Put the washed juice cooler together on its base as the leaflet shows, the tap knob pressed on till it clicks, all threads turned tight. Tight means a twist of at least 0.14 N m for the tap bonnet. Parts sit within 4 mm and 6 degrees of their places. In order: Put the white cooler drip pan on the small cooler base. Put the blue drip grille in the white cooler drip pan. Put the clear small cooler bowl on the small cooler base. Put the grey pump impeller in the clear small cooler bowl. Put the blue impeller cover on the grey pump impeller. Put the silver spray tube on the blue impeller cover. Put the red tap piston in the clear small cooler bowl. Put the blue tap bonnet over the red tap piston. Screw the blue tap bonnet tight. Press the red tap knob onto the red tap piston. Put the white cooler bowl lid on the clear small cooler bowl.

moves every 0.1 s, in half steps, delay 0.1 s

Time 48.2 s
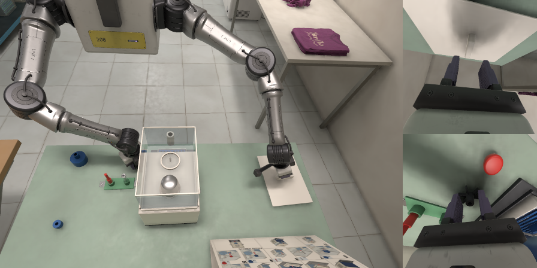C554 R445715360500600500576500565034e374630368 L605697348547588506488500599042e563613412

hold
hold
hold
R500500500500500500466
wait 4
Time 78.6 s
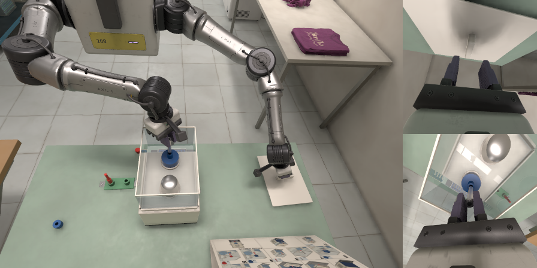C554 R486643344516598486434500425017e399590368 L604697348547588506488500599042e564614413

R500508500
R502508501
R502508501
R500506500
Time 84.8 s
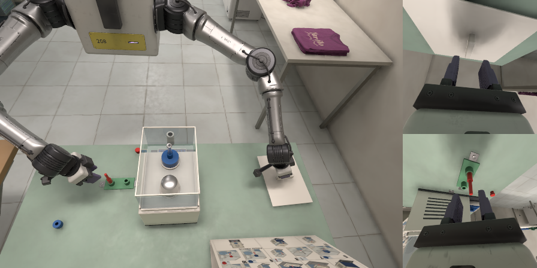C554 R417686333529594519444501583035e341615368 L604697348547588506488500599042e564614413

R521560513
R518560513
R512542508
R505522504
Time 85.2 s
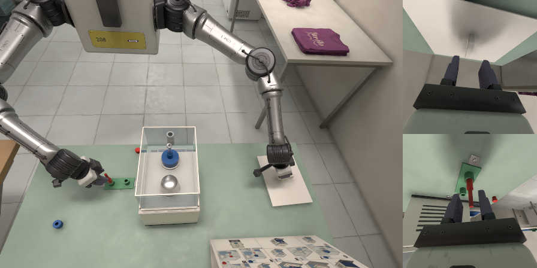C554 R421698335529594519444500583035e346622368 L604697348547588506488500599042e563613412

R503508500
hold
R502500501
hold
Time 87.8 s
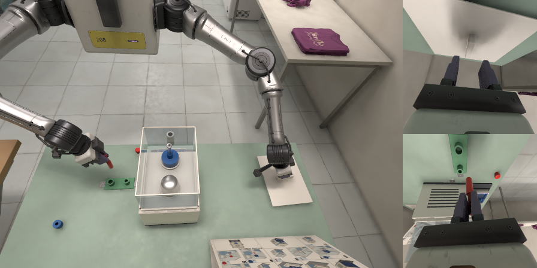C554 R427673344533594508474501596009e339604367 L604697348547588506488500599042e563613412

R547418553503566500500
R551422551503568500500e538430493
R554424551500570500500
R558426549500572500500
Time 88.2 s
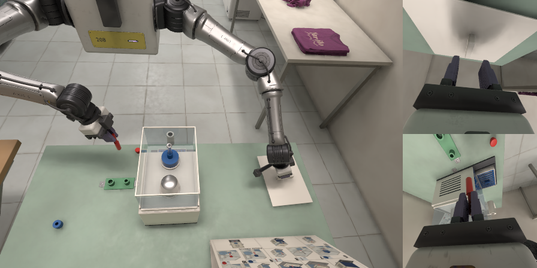C554 R437655355533594493521500598009e343590366 L604697348547588506488500599042e563613412

R562430548501572498500
R569434543501570498500
R574436540500570500500e608442506
R582444533500568500500e617444514
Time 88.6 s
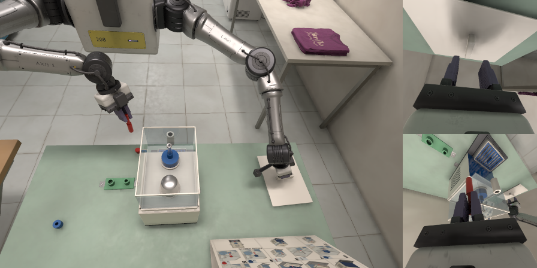C554 R450640366525594477568500574009e360577365 L604697348547588506488500599042e563613412

R588452526501564498500e621460519
R596468511501558498500e620478524
R598486497500552500500e617494527
R587514485500544500500e604516523
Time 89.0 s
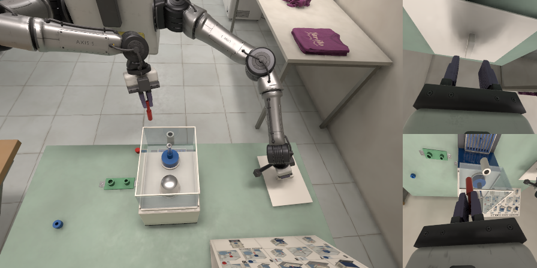C554 R469629371512594468594500534009e386568369 L604697348547588506488500599042e563613412

R569538478498534499500e582530518
R538554480498520499500
R513556490498510499500
R501544496
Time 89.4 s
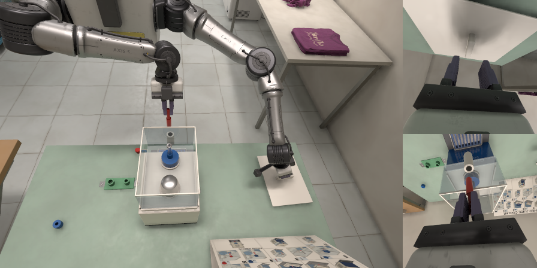C554 R484636368503594466600500508009e404573373 L605697348547588506488500599042e563613412

R498524499
R498510499
R500504500
R500502500
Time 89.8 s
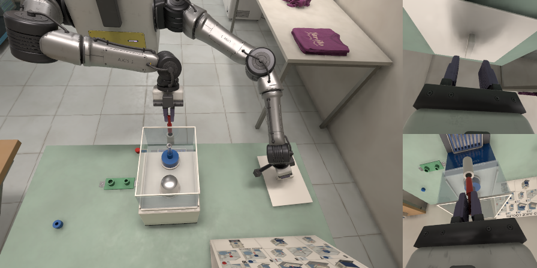C554 R485642367503594465600500507009e405577372 L604697348547588506488500599042e563613412

hold
hold
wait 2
R501502498
R501506498
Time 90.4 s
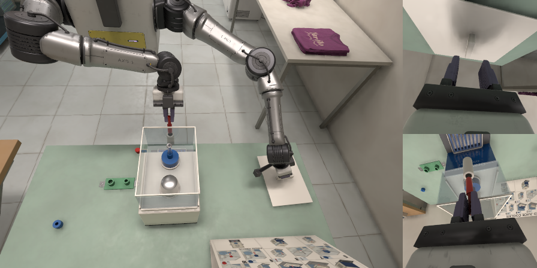C554 R485642367503594465600500507009e405577372 L604697348547588506488500599042e563613412

R501510498
R500510500
R500510500
R500508500
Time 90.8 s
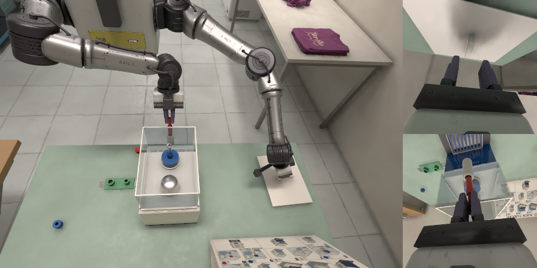C554 R485644367503594465600500507009e406578372 L604697348547588506488500599042e563613412

R500506500
R498506499
R498508499
R500508500
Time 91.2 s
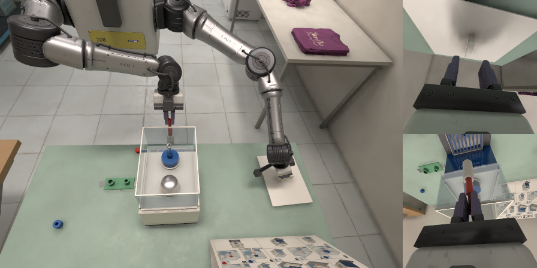C554 R485646367503594466600500507009e406579372 L604697348547588506488500599042e563613412

R500510500
R500512500
R500512500
R502510501
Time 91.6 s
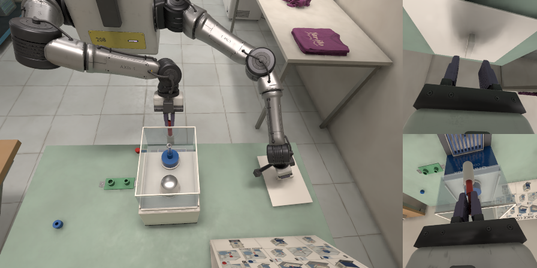C554 R485648367503594465600500507009e406581372 L604697348547588506488500599042e563613412

R502510501
R500512500
R500512500e504502501
R500512500e504502501
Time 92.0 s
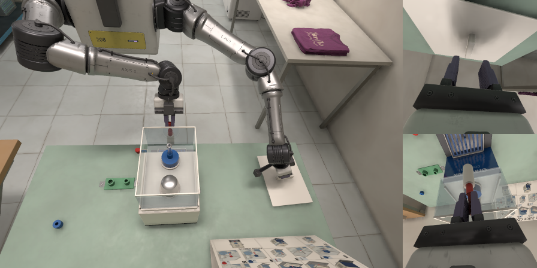C554 R485651367503594466600500507009e406582372 L604697348547588506488500599042e563613412

R500510500e500502500
R500510500
R500510500
R500512500
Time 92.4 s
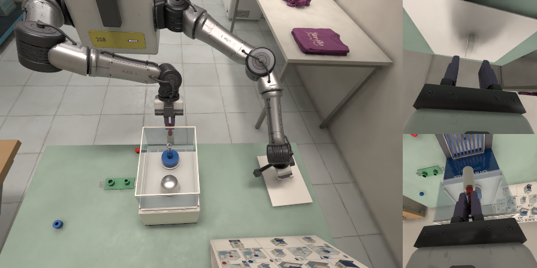C554 R485653367503594465600500507009e407583372 L604697348547588506488500599042e563613412

R500512500
R500512500
R500512500
R500512500
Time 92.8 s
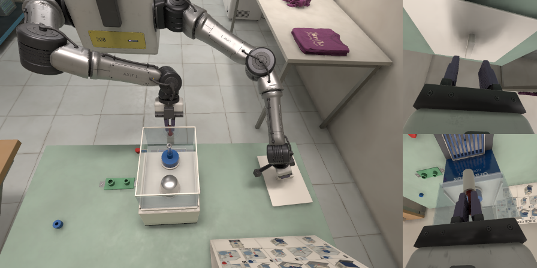C554 R485656367503594465600500507009e407585372 L604697348547588506488500599042e563613412

R500510500
R500510500
R500510500
R500508500
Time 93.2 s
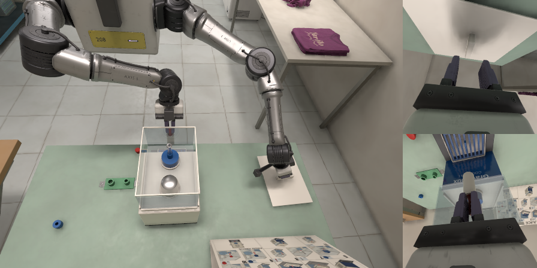C554 R485658367503594466600500507009e408586372 L604697348547588506488500599042e563613412

hold
hold
R500500500
hold
hold
hold
R500500500500500500535
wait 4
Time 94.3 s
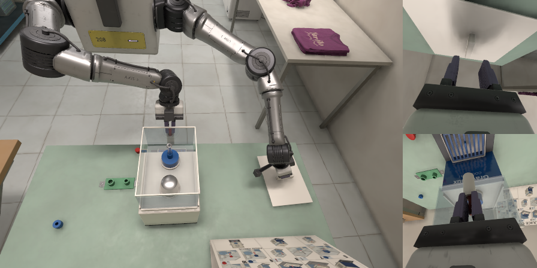C554 R485658367503594465600500507015e408587372 L604697348547588506488500599042e563613412

hold
hold
hold
R500492503
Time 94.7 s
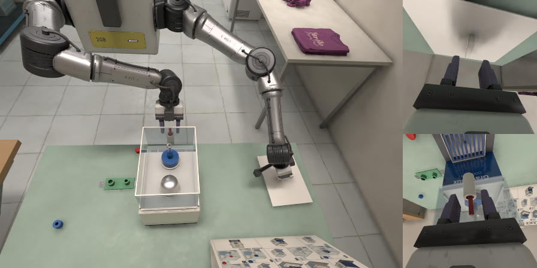C554 R485658367503594465600500507044e408587372 L604697348547588506488500599042e563613412

R499472510
R494450516500502500500
R483434520
R466430515502502501500
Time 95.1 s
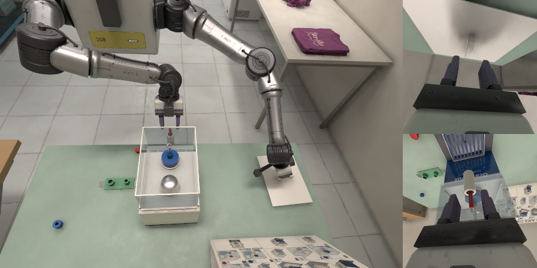C554 R484653369503594465600500506044e407583372 L604697348547588506488500599042e563613412

R438436502502504501500e438448489
R414450487500504500500e416454484
R400466472500506500500e402466482
R398486460502506501500e399484482
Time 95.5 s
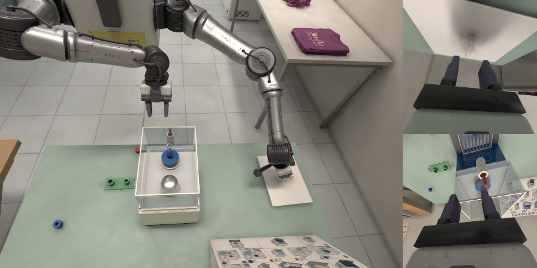C554 R472639370502594465600500504044e394573370 L604697348547588506488500599042e563613412

R401504449502506501500e404496486
R406520443502508501500e410508488
R410530439500508500500e413516491
R414538437500506500500e419524493
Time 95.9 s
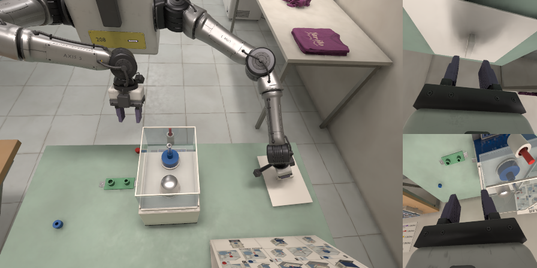C554 R451639359500594466600500499044e373571366 L604697348547588506488500599042e563613412

R419544438500508500500e427530496
R423548436500508500500e438528499
R427552437500508500500e442532500
R427554437500508500500e446536501
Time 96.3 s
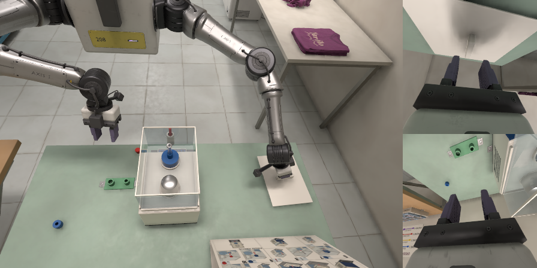C554 R433648346498594466600499494044e357577366 L604697348547588506488500599042e563613412

R426558439499508502500
R430558440499506502500
R432560441500506500500
R432562441500508500500
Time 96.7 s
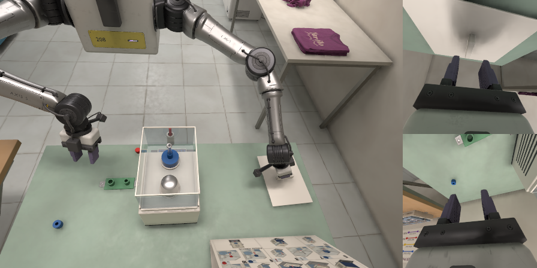C554 R417660332496594466599500488044e346585366 L604697348547588506488500599042e563613412

R432564441500508500500e472538505
R433568443500506500500e482538503
R438568444500504500500
R439572445498504499500
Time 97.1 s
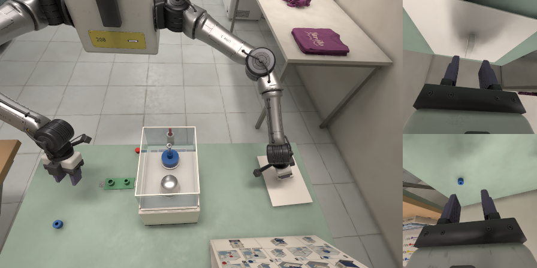C554 R403675320494594467599500483044e340594367 L604697348547588506488500599042e563613412

R443576446498504499500
R452578451500504500500
R470572461e521546497
R484558473
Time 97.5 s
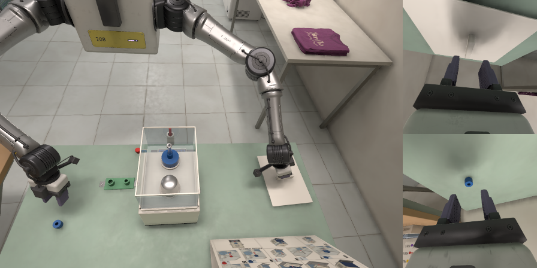C554 R390691308493594467598500480044e339606368 L604697348547588506488500599042e563613412

R495534485
R500518494
R500506497
hold
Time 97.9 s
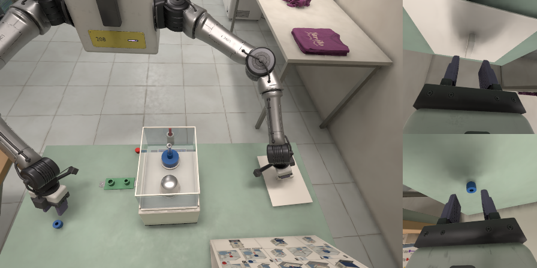C554 R388700304493594467598500480044e342612367 L604697348547588506488500599042e563613412

hold
hold
hold
R500516494499500502504
R499532489
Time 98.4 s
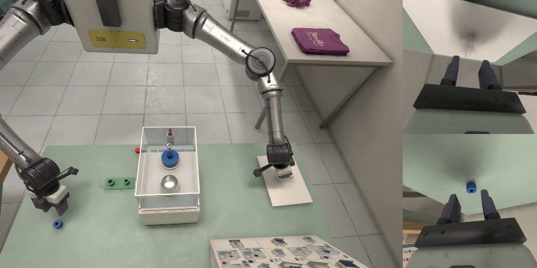C554 R388700304493594467598500480044e342612367 L604697348547588506488500599042e563613412

R499544486
R499546483
R496546483
R497542485
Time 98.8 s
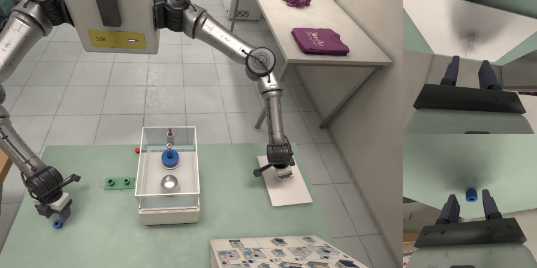C554 R387710300493594467598500480048e347619367 L604697348547588506488500599042e563613412

R499532489
R501518493
R498508496
hold
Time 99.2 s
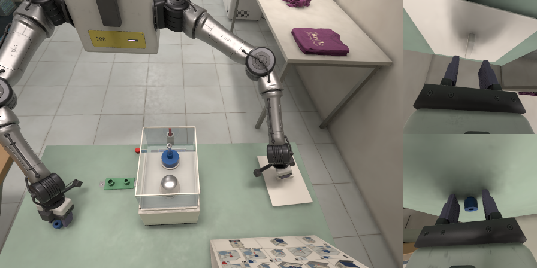C554 R387716298493594467598500480048e351626368 L604697348547588506488500599042e563613412

hold
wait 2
R500500500500500500460
R500500500500500500460
R500500500500500500460
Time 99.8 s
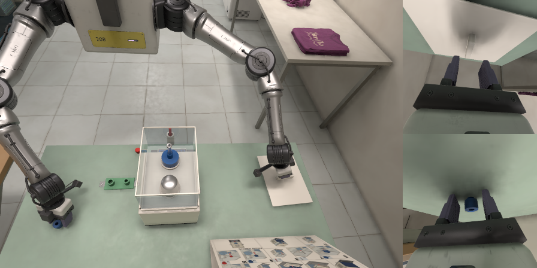C554 R387716298493594466598500480048e351626368 L604697348547588506488500599042e563613412

R500502500500500500460
R500500500500500500464
R500500500
hold
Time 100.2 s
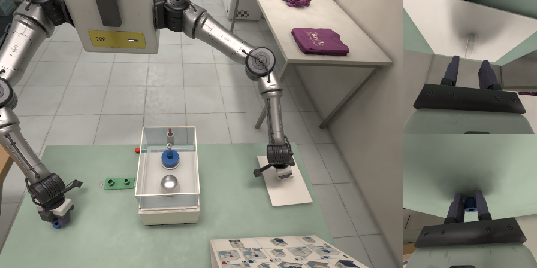C554 R387716298493594466598500480026e351626368 L604697348547588506488500599042e563613412

hold
R502488501e495484496
R502464501e485466493
R509440508500498500500e475450492
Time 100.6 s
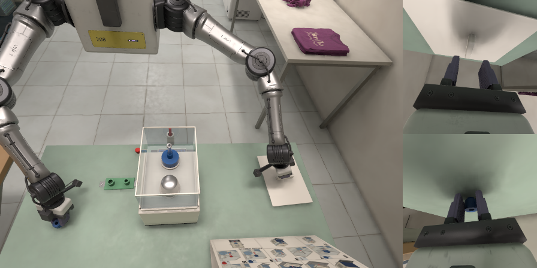C554 R387714298493594466598500480026e351625368 L604697348547588506488500599042e563613412

R524424518500494500500e470440495
R539416531500492500500e478436492
R550418540501490498500e485436493
R559422545503488500500
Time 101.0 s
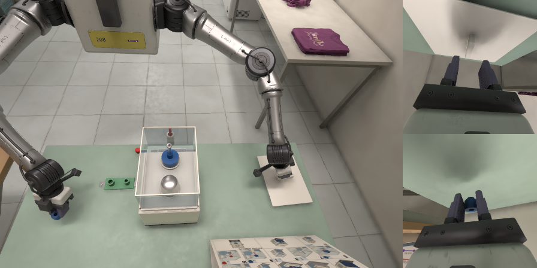C554 R393698303495594465599500484026e345613366 L604697348547588506488500599042e563613412

R562426548502488501500
R562428548500488500500
R563430549500486500500
R565430550500486500500e517452496
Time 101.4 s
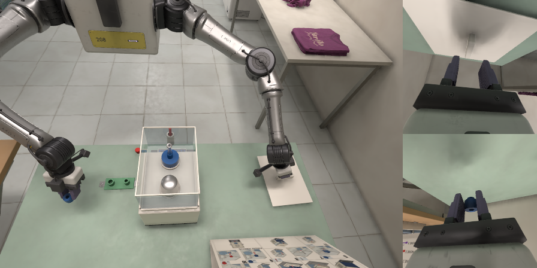C554 R406682313498594465600500494026e345601366 L604697348547588506488500599042e563613412

R566432552501486498500e522454495
R568432550503484500500e527454497
R568432550502484501500
R568432550500486500500
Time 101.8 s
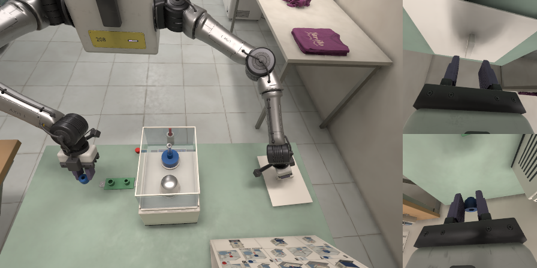C554 R421667324502594466600500505026e349591365 L604697348547588506488500599042e563613412

R568432550500486500500
R569434549500484500500
R570434550500484500500e543456502
R570438550500484500500e547458504
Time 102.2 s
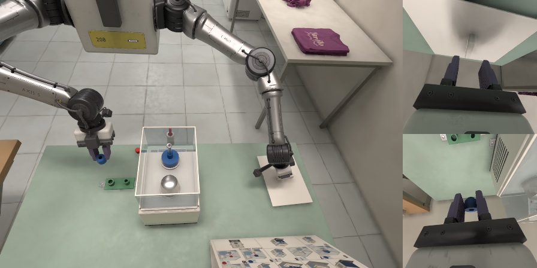C554 R435652335506594466599500516026e356582365 L604697348547588506488500599042e563613412

R572440548500484500500e549462505
R576444550501486498500e556468506
R576448552501486498500
R579456555500486500500
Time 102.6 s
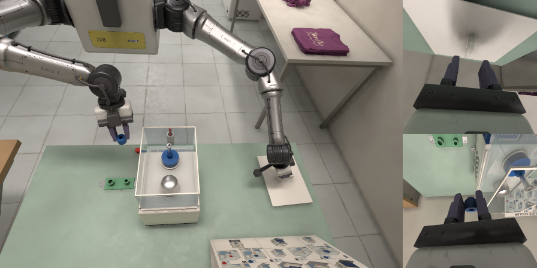C554 R451639346510594467596500527026e367574366 L604697348547588506488500599042e563613412

R584464556500488500500
R587478559500490500500e580486514
R587490559500490500500e584492516
R581510556500490500500e579504515
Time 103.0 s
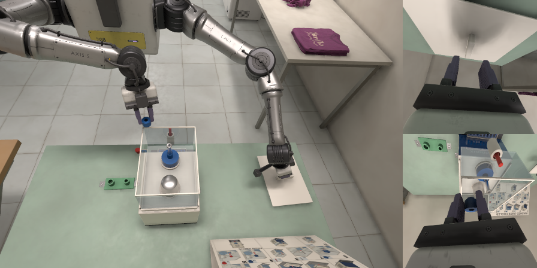C554 R470633359512594468593500536026e382570368 L604697348547588506488500599042e563613412

R570532550500492500500
R551548536
R527558521501498498500
R509552505
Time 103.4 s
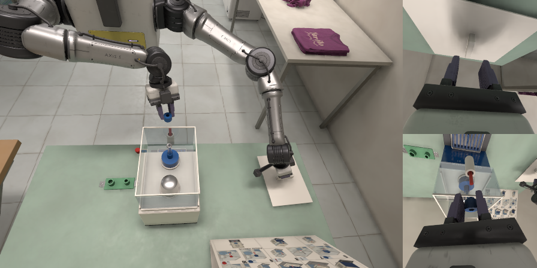C554 R483640368513594469592500540026e398573371 L605697348547588506488500599042e563613412

R502534501
R500516500
R500508500
hold
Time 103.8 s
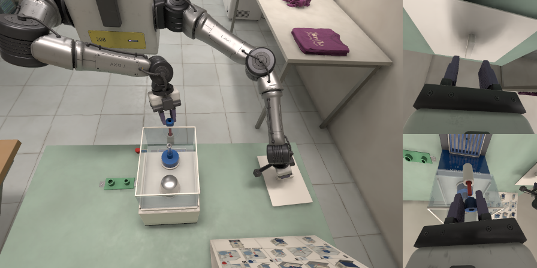C554 R484647369514594469592500540026e400578370 L604697348547588506488500599042e563613412

hold
hold
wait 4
R500504497
R500506497
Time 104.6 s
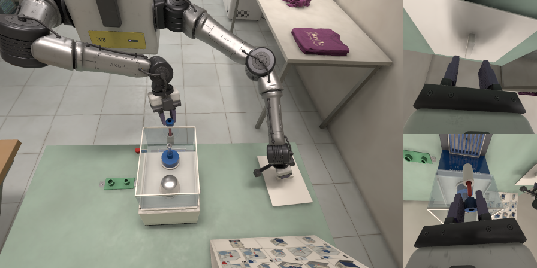C554 R483647368514594469592500540026e400579370 L604697348547588506488500599042e563613412

R501506496
R501506496
R500506497
R500506500
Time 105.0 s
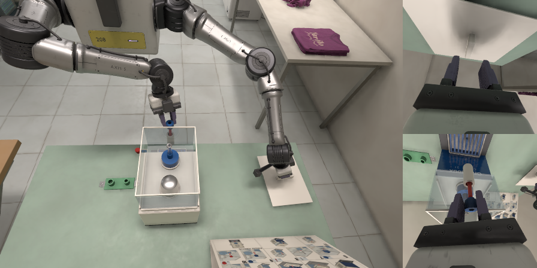C554 R484648368514594469592500540026e400580370 L604697348547588506488500599042e563613412

R500506500
R500506500
R500506500
R500508500
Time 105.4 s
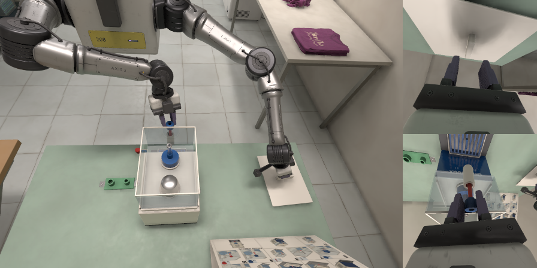C554 R484650368514594469592500540026e400580370 L604697348547588506488500599042e563613412

R500510500
R500510500
R500510500e506498502
R500510500
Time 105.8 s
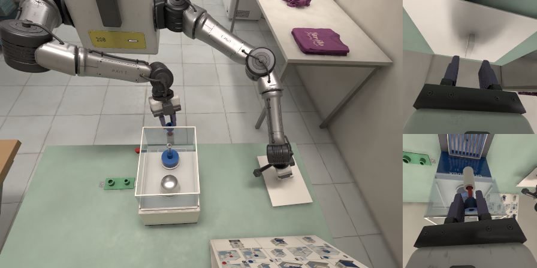C554 R484652368514594469592500540026e401582370 L604697348547588506488500599042e563613412

R500510500
R500512500
R500510500
R500510500
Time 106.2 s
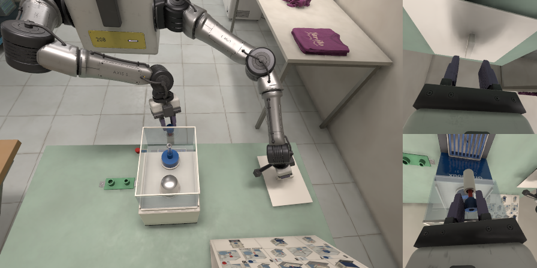C554 R484654368514594469592500540026e401582370 L604697348547588506488500599042e563613412

R500512500
R500512500
R500510500
R500510500
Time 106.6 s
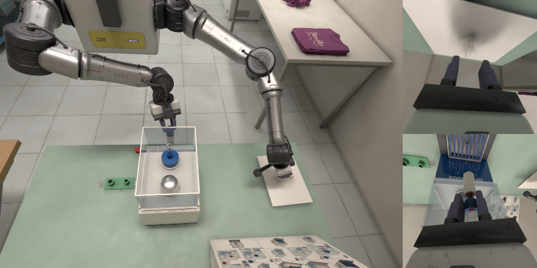C554 R484656368514594469592500540026e402584370 L604697348547588506488500599042e563613412

R500512500
R500510500
R500506500
R500504500
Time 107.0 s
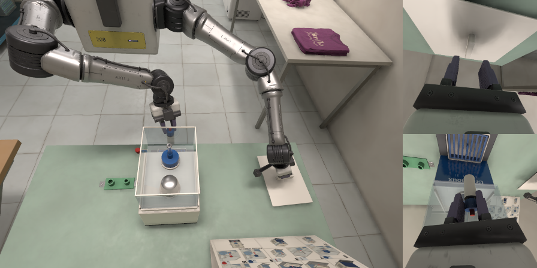C554 R484659368514594469592500540026e402585369 L604697348547588506488500599042e563613412

hold
hold
R503504500500526500500
R506504502500554500500
R509504502500572500500e544502519
